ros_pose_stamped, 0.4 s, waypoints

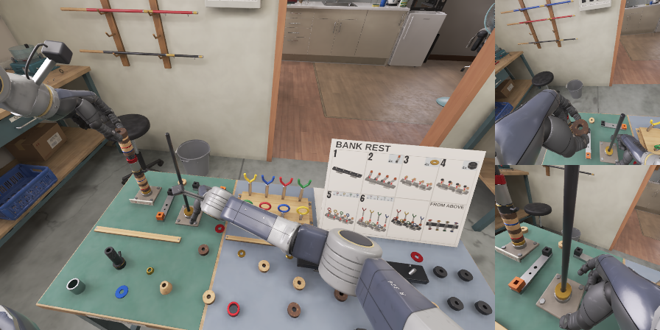R 553 248 43, -4 46 -88, 100 8 0, 54, tips 15 -1 124, 15 93 126, 7 43 75, -10 40 66, -22 39 60. L 506 365 373, 20 -43 -88, -91 -42 0, 16, tips 15 -25 125, 15 -66 125, 6 -45 62, -10 -43 56, -22 -42 51. Base. Head 8 42. Camera 116 16 659, 74 10 -67, 13 -99 0
right_pose: {position: {x: 0.5530, y: 0.2483, z: 0.0430}, orientation: {x: -0.657, y: -0.715, z: -0.162, w: 0.177}}
right_gripper: {position: 0.0542}
right_thumb: {thumb_x: 0.0151, thumb_y: -0.0007, thumb_z: 0.1243}
right_index: {index_x: 0.0151, index_y: 0.0934, index_z: 0.1259}
right_middle: {middle_x: 0.0066, middle_y: 0.0435, middle_z: 0.0745}
right_ring: {ring_x: -0.0101, ring_y: 0.0400, ring_z: 0.0661}
right_little: {little_x: -0.0216, little_y: 0.0388, little_z: 0.0598}
left_pose: {position: {x: 0.5064, y: 0.3653, z: 0.3728}, orientation: {x: 0.817, y: -0.523, z: 0.205, w: 0.130}}
left_gripper: {position: 0.0158}
left_thumb: {thumb_x: 0.0152, thumb_y: -0.0247, thumb_z: 0.1246}
left_index: {index_x: 0.0152, index_y: -0.0662, index_z: 0.1254}
left_middle: {middle_x: 0.0064, middle_y: -0.0448, middle_z: 0.0624}
left_ring: {ring_x: -0.0099, ring_y: -0.0428, ring_z: 0.0562}
left_little: {little_x: -0.0217, little_y: -0.0416, little_z: 0.0509}
base: {forward: 0.0000, left: 0.0000, turn_left: 0.000}
head: {pan: 0.134, tilt: 0.732}

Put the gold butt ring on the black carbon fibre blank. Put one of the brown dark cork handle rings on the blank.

right_pose: {position: {x: 0.5052, y: 0.1891, z: 0.0888}, orientation: {x: -0.658, y: -0.715, z: -0.159, w: 0.176}}
right_gripper: {position: 0.0299}
right_thumb: {thumb_x: 0.0162, thumb_y: 0.0159, thumb_z: 0.1071}
right_index: {index_x: 0.0161, index_y: 0.0768, index_z: 0.1075}
right_middle: {middle_x: 0.0066, middle_y: 0.0435, middle_z: 0.0746}
right_ring: {ring_x: -0.0101, ring_y: 0.0401, ring_z: 0.0652}
right_little: {little_x: -0.0214, little_y: 0.0391, little_z: 0.0597}
left_pose: {position: {x: 0.5358, y: 0.3045, z: 0.3731}, orientation: {x: 0.818, y: -0.522, z: 0.204, w: 0.129}}
left_gripper: {position: 0.0015}
left_thumb: {thumb_x: 0.0161, thumb_y: -0.0375, thumb_z: 0.1214}
left_index: {index_x: 0.0170, index_y: -0.0542, index_z: 0.1223}
left_ring: {ring_x: -0.0100, ring_y: -0.0430, ring_z: 0.0561}
left_little: {little_x: -0.0209, little_y: -0.0408, little_z: 0.0514}
base: {forward: 0.0006, left: 0.0004, turn_left: 0.000}
